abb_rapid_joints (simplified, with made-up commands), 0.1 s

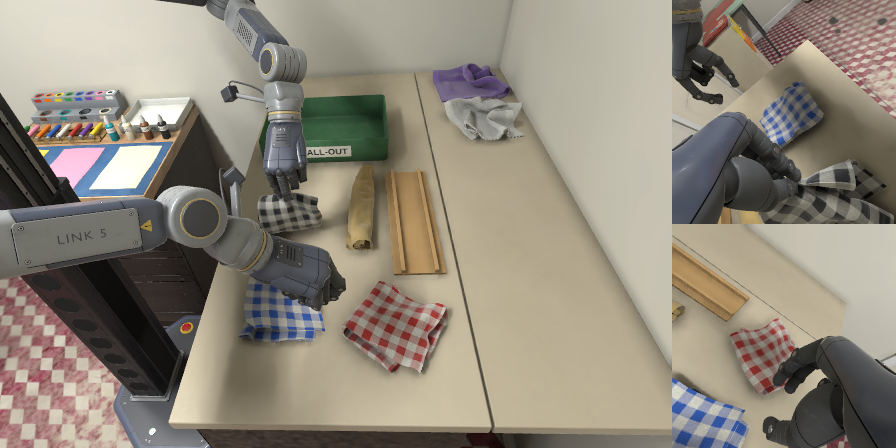R joints 65 75 -114 96 45 -38 53, 512 -251 127, -1 10 -99, 100 6 -1, 32, tips 15 23 125, 24 70 126, 6 70 125, -10 41 66, -22 40 59. L joints 29 66 -98 83 92 -50 -44, 441 -13 126, -1 1 -100, 1 100 1, 0, tips 12 -39 125, 23 -46 124, 3 -48 125, -10 -43 56, -22 -42 51. Torso joints 807. Base. Camera 602 -631 641, -8 71 -70, 100 4 -7
T_ROB_R: MoveAbsJ [64.8,75.4,-113.7,96.3,45.3,-37.9,53.1], v10, fine, tool0;
T_ROB_R: g_MoveTo 32.3;
T_ROB_R: Set_thumb [15.0,22.8,124.8];
T_ROB_R: Set_index [24.0,69.9,125.6];
T_ROB_R: Set_middle [6.0,70.4,125.4];
T_ROB_R: Set_ring [-9.7,40.6,65.5];
T_ROB_R: Set_little [-21.5,39.6,59.0];
T_ROB_L: MoveAbsJ [28.9,65.9,-98.4,82.6,91.7,-50.2,-43.8], v10, fine, tool0;
T_ROB_L: g_MoveTo 0.0;
T_ROB_L: Set_thumb [12.4,-38.6,125.1];
T_ROB_L: Set_index [22.5,-45.6,124.1];
T_ROB_L: Set_middle [3.1,-47.6,125.5];
T_ROB_L: Set_ring [-10.4,-43.4,56.0];
T_ROB_L: Set_little [-21.8,-41.8,50.6];
Set_torso [807.3];
Set_base [0.0,0.0,0.0];

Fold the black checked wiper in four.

T_ROB_R: g_MoveTo 32.1;
T_ROB_R: Set_thumb [15.4,22.1,124.1];
T_ROB_R: Set_index [24.0,69.8,125.6];
T_ROB_R: Set_middle [6.0,70.9,125.6];
T_ROB_R: Set_ring [-9.7,40.6,65.7];
T_ROB_R: Set_little [-21.4,39.6,59.0];
T_ROB_L: MoveAbsJ [29.3,66.8,-97.6,83.7,91.9,-51.2,-42.9], v80, fine, tool0;
T_ROB_L: Set_thumb [16.8,-60.0,117.0];
T_ROB_L: Set_index [21.3,-40.9,121.3];
T_ROB_L: Set_middle [4.8,-38.2,120.0];
T_ROB_L: Set_ring [-10.6,-43.6,56.0];
T_ROB_L: Set_little [-21.3,-41.8,50.5];
